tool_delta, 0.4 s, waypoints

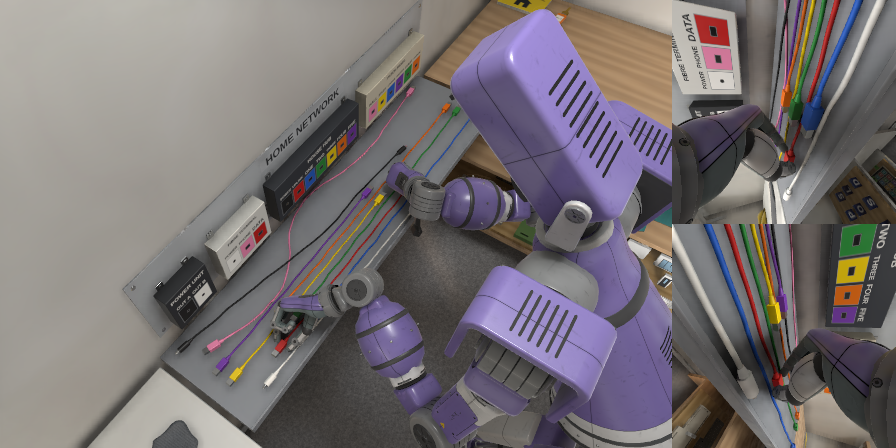R 157 1060 863, 43 66 62, -82 0 57, 8, tips 15 30 125, 16 63 126, 6 43 74, -10 40 67. L -144 1060 436, -44 65 -61, 81 0 -59, 8, tips 15 -30 125, 15 -63 126, 6 -44 74, -10 -40 66. Base. Camera 1077, -3 82 57, 100 3 0

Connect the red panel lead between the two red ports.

R502500502500500500498t500503500i500497500m500500500r500500500 L502500502500500500498t500497500i500502500m500500500r500500500
